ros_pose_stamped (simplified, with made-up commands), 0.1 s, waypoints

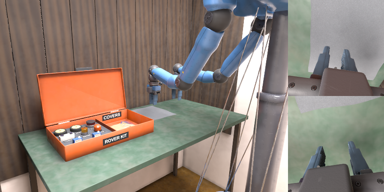R 589 -113 96, 0 0 -100, 100 0 0, 50. L 589 123 97, 1 1 -100, 100 1 1, 28. Base. Camera -479 1048 492, 76 -60 -24, -62 -79 1
right_pose: {position: {x: 0.5885, y: -0.1125, z: 0.0956}, orientation: {x: -0.707, y: -0.707, z: -0.001, w: 0.002}}
right_gripper: {position: 0.0504}
left_pose: {position: {x: 0.5889, y: 0.1234, z: 0.0975}, orientation: {x: -0.704, y: -0.710, z: -0.006, w: 0.002}}
left_gripper: {position: 0.0278}
base: {forward: 0.0000, left: 0.0000, turn_left: 0.000}

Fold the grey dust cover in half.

right_pose: {position: {x: 0.5889, y: -0.1059, z: 0.0963}, orientation: {x: -0.706, y: -0.708, z: -0.003, w: -0.003}}
left_pose: {position: {x: 0.5892, y: 0.1302, z: 0.0964}, orientation: {x: -0.705, y: -0.710, z: -0.007, w: -0.004}}
base: {forward: 0.0058, left: 0.0692, turn_left: 0.024}
